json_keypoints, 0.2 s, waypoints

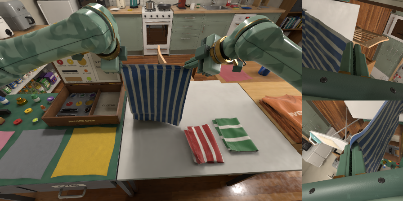R 561 -141 1156, 62 43 -66, -77 16 -62, 2. L 560 121 1158, 66 2 -75, 75 0 66, 2. Base. Head 0 46. Camera 140 0 1395, 70 0 -72, 0 -100 0
{"right": {"points": [486.3, -192.6, 1234.8, 569.3, -142.9, 1162.9, 552.5, -139.4, 1149.3]}, "left": {"points": [480.8, 118.2, 1248.3, 567.9, 120.7, 1165.0, 551.4, 120.7, 1150.7]}, "base": [0.0, 0.0, 0.000], "head": [0.000, 0.800]}

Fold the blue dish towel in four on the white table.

{"right": {"points": [466.1, -196.2, 1217.2, 544.2, -146.1, 1140.4, 528.3, -143.1, 1128.7]}, "left": {"points": [462.5, 116.2, 1231.0, 544.0, 118.7, 1142.4, 527.8, 118.7, 1129.9]}}
